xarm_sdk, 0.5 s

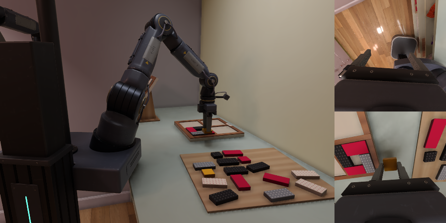R 355 -494 88, 0 -1 -100, -95 -31 0, 38. L 341 287 313, 0 0 -100, 0 -100 0, 110. Base. Camera -722 -454 436, 96 13 -25, 14 -99 -1
right.set_servo_cartesian([355.1, -493.7, 88.1, 179.8, -0.3, -72.2])
right.set_gripper_position(296)
left.set_servo_cartesian([341.2, 286.5, 313.5, -180.0, 0.1, 0.0])
left.set_gripper_position(850)
base.move(0.0, 0.0, 0.0)

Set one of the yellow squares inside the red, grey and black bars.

right.set_servo_cartesian([465.9, -464.2, 75.9, 180.1, -0.2, -68.5])
right.set_gripper_position(250)
left.set_servo_cartesian([341.1, 286.6, 313.5, -180.0, 0.1, 0.0])
